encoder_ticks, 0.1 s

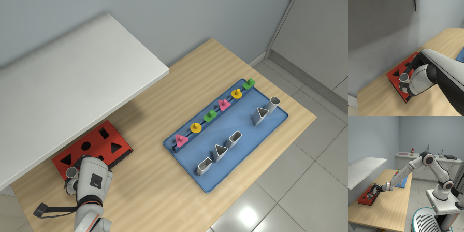R joints 0 39 97 82 -29 13, 851 -69 97, 67 21 -71, 28 -96 -2, 18, tips 21 37 177, 21 91 178, 9 62 97, -14 58 87, -31 57 79. Torso joints 504. Base. Camera 464 -120 839, 26 -37 -89, -84 -55 -2
2048,2495,3154,2977,1718,2197,18,21,37,177,21,91,178,9,62,97,-14,58,87,-31,57,79,504,0,0,2048

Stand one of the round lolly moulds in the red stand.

2048,2502,3156,2962,1716,2215,3,21,42,176,22,87,177,9,62,98,-14,57,87,-30,57,79,505,0,0,2048
